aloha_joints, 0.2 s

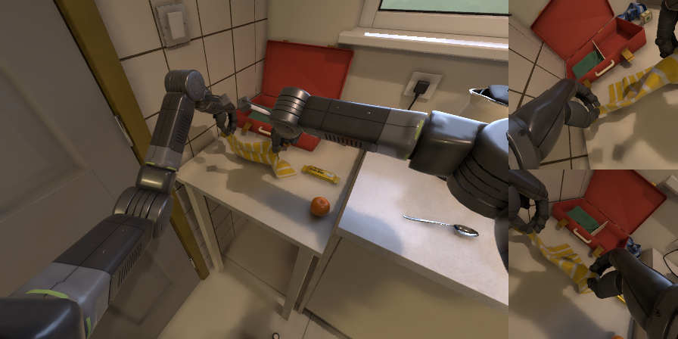R joints 103 5 -98 74 62 -68 86, 613 77 958, 7 17 -98, 99 -10 5, 0, tips 16 43 121, 23 56 124, 6 54 124, -10 43 56, -22 42 51. L joints 65 16 -10 71 30 -89 -11, 673 246 957, 5 -2 -100, -95 32 -5, 0, tips 17 -43 122, 24 -57 125, 6 -56 124, -10 -43 56, -22 -42 51. Torso joints 241. Base. Head 13 38. Camera 122 21 1335, 71 18 -68, 23 -97 -2
[1.129, 0.277, -0.173, 1.235, 0.526, -1.556, -0.189, 0.00, 0.017, -0.043, 0.122, 0.024, -0.057, 0.125, 0.006, -0.056, 0.124, -0.010, -0.043, 0.056, -0.022, -0.042, 0.051, 1.804, 0.092, -1.707, 1.292, 1.076, -1.190, 1.501, 0.00, 0.016, 0.043, 0.121, 0.023, 0.056, 0.124, 0.006, 0.054, 0.124, -0.010, 0.043, 0.056, -0.022, 0.042, 0.051, 0.241, 0.000, 0.000, 0.000, 0.229, 0.663]

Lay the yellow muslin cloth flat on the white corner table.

[1.108, 0.285, -0.168, 1.265, 0.530, -1.564, -0.185, 0.00, 0.017, -0.053, 0.118, 0.023, -0.051, 0.123, 0.005, -0.051, 0.121, -0.010, -0.043, 0.056, -0.022, -0.042, 0.051, 1.802, 0.087, -1.708, 1.303, 1.076, -1.206, 1.519, 0.00, 0.016, 0.051, 0.118, 0.022, 0.051, 0.122, 0.006, 0.050, 0.121, -0.010, 0.044, 0.056, -0.022, 0.042, 0.051, 0.241, 0.000, 0.000, 0.000, 0.228, 0.666]
